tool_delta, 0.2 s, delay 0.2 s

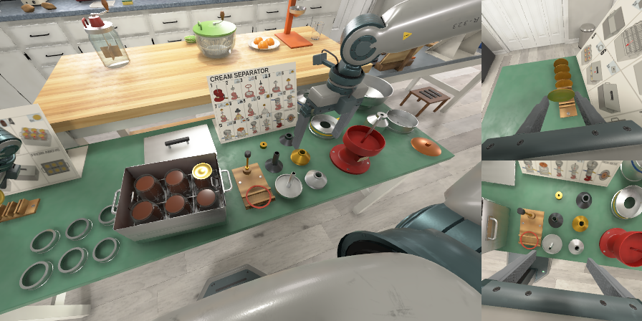R 228 391 387, 0 100 0, 95 0 32, 128. L -783 529 267, -63 75 -20, -31 -1 95, 66. Base. Camera 651, 0 79 61, 100 0 0

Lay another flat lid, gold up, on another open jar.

R500500500500500500500 L436458385501467500490 B500500500
